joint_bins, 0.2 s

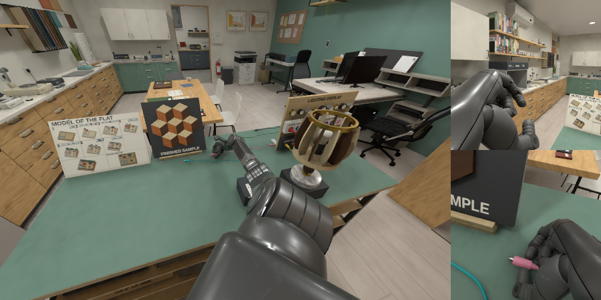R joints 19 47 23 45 61 -49 0, 458 -685 -3, 36 34 -87, 69 -73 0, 7, tips 18 31 106, 18 60 108, 7 44 74, -10 40 66, -22 39 60. L joints 25 46 62 118 100 -97 28, 288 415 474, 51 -71 -49, -78 -13 -61, 10, tips 17 -29 107, 18 -64 108, 6 -43 74, -10 -40 66, -21 -39 60. Torso joints 372. Base. Head -61 38. Camera 33 -76 617, 38 -69 -61, -87 -49 0

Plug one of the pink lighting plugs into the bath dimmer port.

128 128 128 128 128 128 128 7 128 130 128 128 126 128 128 128 128 128 128 128 128 128 128 128 128 128 128 128 128 128 26 128 128 128 128 128 128 128 128 128 128 128 128 128 128 128 128 128 128 128 128 128
